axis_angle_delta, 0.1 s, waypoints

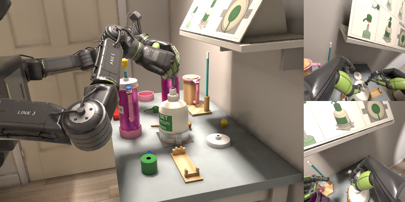R 601 -66 245, 52 52 -68, 71 -70 0, 1, tips 15 36 125, 16 57 125, 7 45 63, -10 43 55, -22 42 51. L 611 25 255, -2 -84 -54, -100 3 0, 31, tips 16 -15 124, 15 -78 126, 6 -44 74, -10 -41 66, -21 -39 60. Base. Camera 382 -857 446, 17 92 -34, 98 -20 -5

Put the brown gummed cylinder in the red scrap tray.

right position: 0.0 0.0 0.0; gripper: 0.0; thumb: 0.2 1.1 -0.3; index: 0.2 -1.1 -0.4; middle: 0.0 -0.1 0.1; ring: 0.0 0.0 0.0; little: 0.0 0.0 0.0
left position: 0.0 0.1 0.0; rotation: -0.06 -0.03 1.00 0.3; gripper: 3.1; thumb: 0.0 0.0 0.0; index: 0.0 0.0 0.0; middle: 0.0 0.0 -0.2; ring: 0.0 0.0 0.0; little: 0.0 0.0 0.0
base: 0.0 0.0 0.0
